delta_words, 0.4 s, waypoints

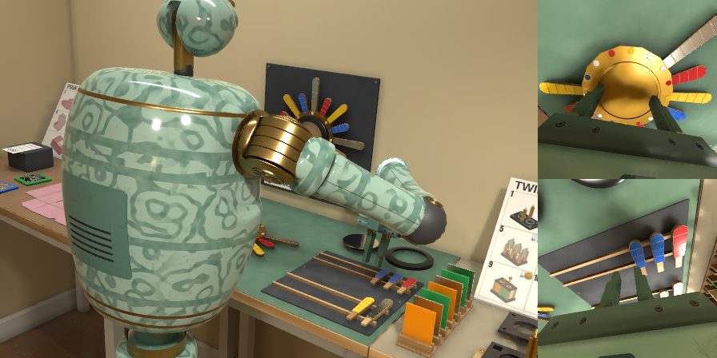R 280 617 1279, -18 97 -17, 73 1 -68, 24. L -51 639 1508, 0 100 1, 28 1 -96, 80. Base. Camera 667, 1 31 95, 100 -5 0

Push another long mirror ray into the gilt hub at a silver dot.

R right 20 down 6 near 18 ccw 6 L away 1 cw 5 open 8 B500500500
